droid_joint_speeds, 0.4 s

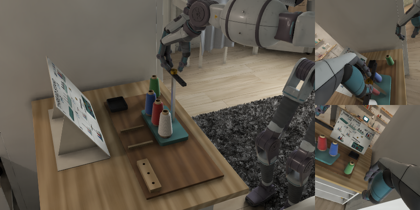R joints 53 106 -63 140 37 -53 86, 435 -483 202, 1 0 -100, 92 -39 1, 31, tips 22 32 153, 33 84 155, 9 84 154. L joints 108 19 -94 97 80 -50 17, 659 -201 282, 0 0 -100, -42 91 0, 25, tips 22 -35 153, 33 -80 155, 9 -81 155. Torso joints 521. Camera 1340 646 807, -49 -68 -54, -81 58 0

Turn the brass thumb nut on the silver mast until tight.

[0.00, 0.00, 0.00, 0.00, 0.00, 0.00, 0.00, 0.74, 0.000, 0.000, 0.000, 0.000, 0.000, 0.000, 0.000, 0.000, 0.000, 0.02, -0.11, -0.02, 0.22, -0.85, -0.64, 1.78, 0.79, 0.000, 0.000, 0.000, 0.000, 0.000, 0.000, 0.000, 0.000, 0.000, 0.000]
